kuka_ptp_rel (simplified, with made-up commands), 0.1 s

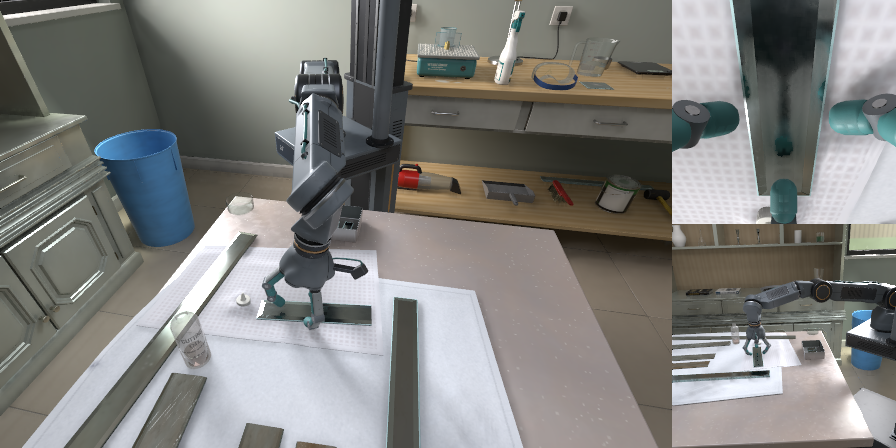R joints -58 75 29 -38 92 11, 462 570 22, 14 -11 -98, 92 38 9, 59, tips 0 -37 139, 32 19 139, -32 19 139. Torso joints 445. Camera 657 985 546, -45 -67 -59, -83 56 0

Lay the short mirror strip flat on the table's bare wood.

PTP_REL {A1 0.02, A2 0.29, A3 -0.25, A4 0.02, A5 -0.05, A6 0.01}
GRIP(59.2)
